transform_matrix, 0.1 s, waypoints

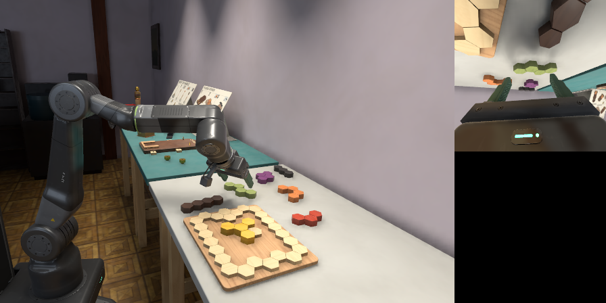R 631 -8 886, 43 52 -74, -77 63 0, 82. Camera 470 -857 1245, 14 95 -29, 99 -14 3
matrix: -0.469 -0.774 0.426 0.631 -0.574 0.634 0.518 -0.008 -0.671 -0.002 -0.742 0.886; gripper: 0.082

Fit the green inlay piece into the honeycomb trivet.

matrix: -0.369 -0.866 0.339 0.636 -0.634 0.501 0.589 0.054 -0.679 0.003 -0.734 0.878
